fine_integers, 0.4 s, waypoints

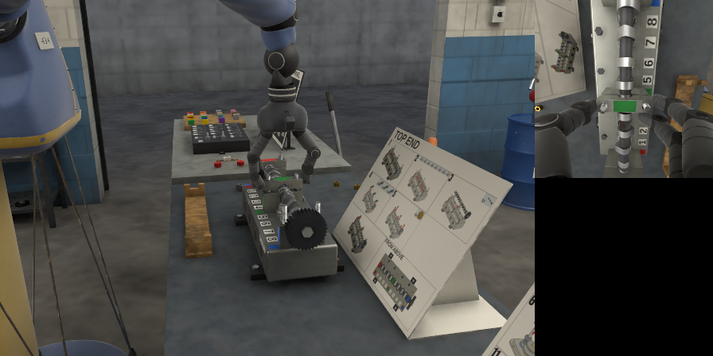R 710 -293 166, 0 1 -100, -100 -1 0, 74, tips 0 -53 176, 15 54 178, -15 34 177. Base. Camera 561 -1335 513, 10 94 -31, 99 -11 -2
70997,-29305,16623,-22269,22040,71,7432,0,-5290,17640,1517,5373,17822,-1517,3411,17692,0,0,0

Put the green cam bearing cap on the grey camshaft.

71007,-29292,15728,-22252,22041,49,5991,0,-4345,17596,1517,3571,17673,-1517,3512,17692,-3,2,-1
